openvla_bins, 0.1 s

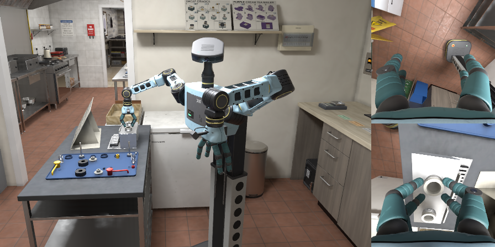R -389 6 2091, -1 95 32, -97 6 -23, 34, tips 19 -25 131, 19 25 131, -19 25 130, -19 -25 130. L 95 132 1054, -1 95 31, -50 -27 82, 112, tips 19 66 131, 19 -66 131, -19 -66 131, -19 66 131. Base. Camera 820, 1 -95 -31

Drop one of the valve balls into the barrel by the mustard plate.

134 132 118 127 153 137 61 128 129 129 128 128 128 128 127 128 128 128 128 128 128 128 128 128 128 255 128 128 128 128 128 128 128 128 128 128 128 128 128 128 128
